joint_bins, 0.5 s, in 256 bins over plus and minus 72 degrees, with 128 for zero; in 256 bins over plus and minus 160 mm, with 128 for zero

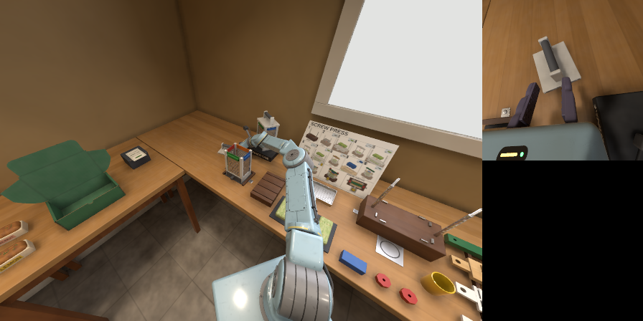R joints 34 79 53 51 -4 32 97, 859 -97 87, 70 50 -51, 59 -81 1, 38. Torso joints 511. Base. Head -17 41. Camera 20 160 706, 72 -22 -66, -30 -95 0

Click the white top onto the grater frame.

119 137 127 110 127 134 124 134 128 128 128 128 128 128
